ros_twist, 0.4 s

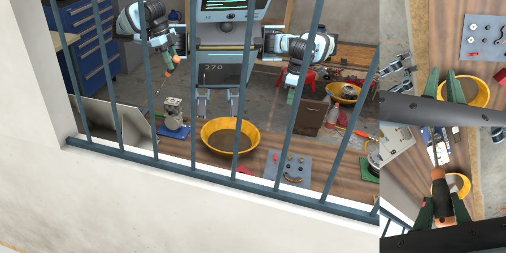R 532 -237 336, 15 32 -93, -90 43 1, 33. L 597 219 212, 1 0 -100, 87 -50 1, 16. Base. Camera 1619 -160 846, -80 -1 -60, -1 100 -1

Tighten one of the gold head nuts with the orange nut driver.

right_twist: {linear: {x: -0.049, y: -0.086, z: 0.079}, angular: {x: 0.96, y: -0.47, z: 0.00}}
right_gripper: {position: 0.000}
left_twist: {linear: {x: 0.000, y: 0.000, z: 0.000}, angular: {x: 0.00, y: 0.00, z: 0.00}}
left_gripper: {position: 0.016}
cmd_vel: {linear: {x: 0.000, y: 0.000}, angular: {z: 0.000}}
